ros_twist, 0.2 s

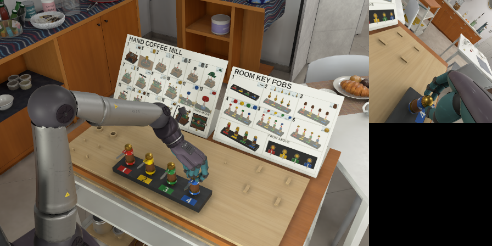R 497 -60 943, 0 0 -100, 27 -96 0, 15, tips 9 32 123, 25 62 125, 5 62 125, -10 41 57, -21 41 52. Base. Camera -104 -610 1783, 56 55 -61, 69 -72 -1

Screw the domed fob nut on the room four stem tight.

twist: {linear: {x: 0.000, y: 0.000, z: 0.000}, angular: {x: 0.00, y: 0.00, z: 0.00}}
gripper: {position: 0.000}
thumb: {thumb_x: 0.011, thumb_y: -0.001, thumb_z: -0.002}
index: {index_x: -0.005, index_y: -0.003, index_z: -0.001}
middle: {middle_x: 0.000, middle_y: 0.006, middle_z: 0.003}
ring: {ring_x: 0.000, ring_y: 0.000, ring_z: 0.000}
little: {little_x: 0.000, little_y: 0.000, little_z: 0.000}
cmd_vel: {linear: {x: 0.000, y: 0.000}, angular: {z: 0.00}}
